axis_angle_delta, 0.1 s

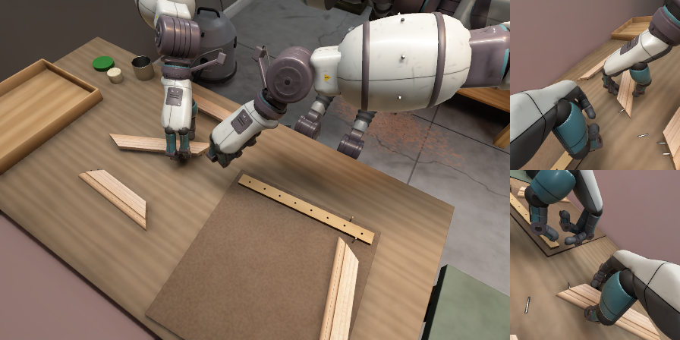R 763 -229 30, 3 1 -100, 91 41 3, 43, tips 21 22 153, 30 85 155, 5 86 154. L 742 -93 71, -19 -11 -98, -91 39 13, 3, tips 24 -41 133, 26 -76 135, 9 -54 93. Base. Camera 1097 162 640, -49 -27 -83, -53 85 3

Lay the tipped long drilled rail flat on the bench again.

right position: -1.1 -0.5 1.8; rotation: 0.68 0.18 0.71 0.7; gripper: 4.7; thumb: 0.0 -0.2 0.0; index: 0.0 0.5 0.0; middle: 0.0 0.4 0.0
left position: -0.1 0.0 0.1; gripper: 0.3; thumb: 0.0 0.0 0.0; index: 0.0 0.0 0.0; middle: 0.0 0.0 0.0
base: 0.0 0.0 0.0
